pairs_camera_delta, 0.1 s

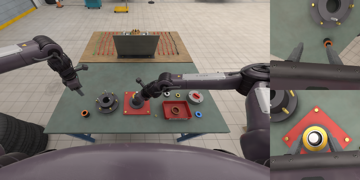R 14 44 678, -40 21 89, 64 -63 44, 61. L -336 0 599, 0 57 82, 45 73 -51, 60. Base. Head 0 55. Camera 684, 0 -57 -82

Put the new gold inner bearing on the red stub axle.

R: position x=+0 y=+11 z=+16 rotation rx=+0.1 ry=+0.0 rz=+0.1 grip=-10 | L: position x=+0 y=+0 z=+0 | base forward=+0 left=+0 turn_left=+0.0 | head pan=+0.1 tilt=+0.0
